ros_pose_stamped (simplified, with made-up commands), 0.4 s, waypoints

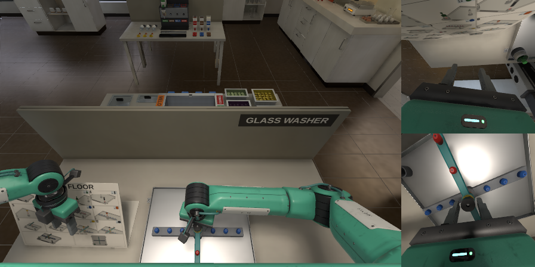R 330 13 139, -9 1 -100, 24 97 -1, 43. L 299 428 239, -33 10 -94, -31 -95 0, 53. Base. Head 0 48. Camera 134 3 867, 67 0 -75, 0 -100 0
right_pose: {position: {x: 0.3304, y: 0.0129, z: 0.1395}, orientation: {x: -0.121, y: -0.992, z: 0.002, w: 0.043}}
right_gripper: {position: 0.0430}
left_pose: {position: {x: 0.2989, y: 0.4281, z: 0.2394}, orientation: {x: -0.972, y: 0.154, z: 0.175, w: 0.025}}
left_gripper: {position: 0.0532}
base: {forward: 0.0000, left: 0.0000, turn_left: 0.000}
head: {pan: 0.001, tilt: 0.838}

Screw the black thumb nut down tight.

right_pose: {position: {x: 0.3299, y: 0.0127, z: 0.1398}, orientation: {x: 0.321, y: -0.946, z: -0.017, w: 0.042}}
left_pose: {position: {x: 0.2986, y: 0.4281, z: 0.2395}, orientation: {x: -0.972, y: 0.154, z: 0.174, w: 0.025}}
base: {forward: 0.0000, left: 0.0001, turn_left: 0.000}
